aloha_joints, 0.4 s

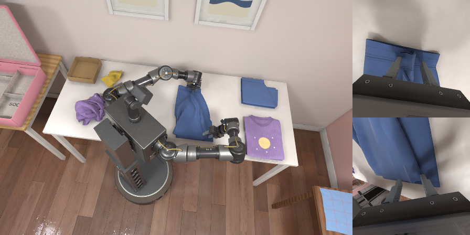R joints 101 51 -118 102 -61 37 -74, 436 -293 842, -34 46 -82, 49 -66 -57, 50. L joints 99 -12 -131 44 -68 24 6, 673 69 832, 14 15 -98, 60 -80 -4, 50. Torso joints 644. Base. Camera -252 -567 2344, 37 31 -88, 70 -71 4
[1.722, -0.216, -2.279, 0.770, -1.185, 0.422, 0.111, 0.45, 1.770, 0.891, -2.054, 1.774, -1.069, 0.648, -1.289, 0.45, 0.644, 0.000, 0.000, 0.000]

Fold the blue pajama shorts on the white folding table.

[1.715, -0.296, -2.356, 0.626, -1.196, 0.535, 0.065, 0.45, 1.802, 0.882, -2.084, 1.684, -1.118, 0.709, -1.380, 0.45, 0.644, 0.000, 0.000, 0.000]
